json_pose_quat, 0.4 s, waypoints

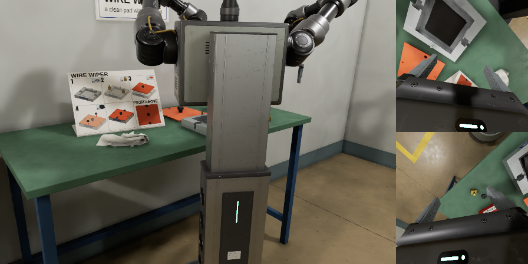R 440 -415 236, 0 0 -100, 0 100 0, 110. L 420 41 225, 0 0 -100, -80 60 0, 110. Base. Camera -1073 294 481, 94 -16 -31, -17 -99 2
{"right": {"position": [0.440, -0.415, 0.236], "rotation": [0.000, 0.000, -1.000, 0.000], "gripper": 0.110}, "left": {"position": [0.420, 0.041, 0.225], "rotation": [0.001, -0.450, 0.893, 0.001], "gripper": 0.110}, "base": [0.000, 0.000, 0.000]}

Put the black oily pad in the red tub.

{"right": {"position": [0.441, -0.415, 0.236]}, "left": {"position": [0.420, 0.042, 0.225]}, "base": [-0.004, 0.000, 0.246]}
